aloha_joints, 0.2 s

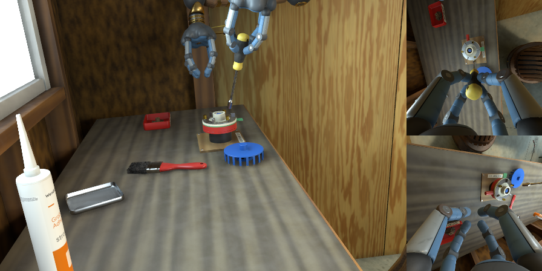R joints 80 70 -85 87 94 -88 -34, 632 -533 1144, 5 42 -90, 76 57 31, 30, tips 0 -25 179, 24 0 179, 0 25 179, -25 0 179. L joints 9 97 -97 109 80 -69 132, 566 -209 1258, 20 -24 -95, -86 -50 -5, 26, tips 0 23 177, 22 0 178, 1 -23 178, -21 0 177. Torso joints 564. Base. Camera 863 868 1383, -14 -94 -32, -98 18 -9
[0.165, 1.694, -1.696, 1.902, 1.394, -1.205, 2.310, 0.13, 0.000, 0.023, 0.177, 0.022, 0.000, 0.178, 0.001, -0.023, 0.178, -0.021, 0.000, 0.177, 1.390, 1.227, -1.486, 1.511, 1.647, -1.529, -0.588, 0.15, 0.000, -0.025, 0.179, 0.024, 0.000, 0.179, 0.000, 0.025, 0.179, -0.025, 0.000, 0.179, 0.564, 0.000, 0.000, 0.000]

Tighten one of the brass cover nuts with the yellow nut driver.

[0.137, 1.674, -1.712, 1.876, 1.369, -1.194, 2.270, 0.06, 0.002, 0.003, 0.165, -0.003, -0.003, 0.163, 0.002, 0.008, 0.157, 0.002, 0.001, 0.163, 1.389, 1.227, -1.486, 1.512, 1.648, -1.530, -0.586, 0.15, 0.000, -0.024, 0.179, 0.024, 0.000, 0.179, 0.000, 0.024, 0.179, -0.024, 0.000, 0.179, 0.564, 0.000, 0.000, 0.000]
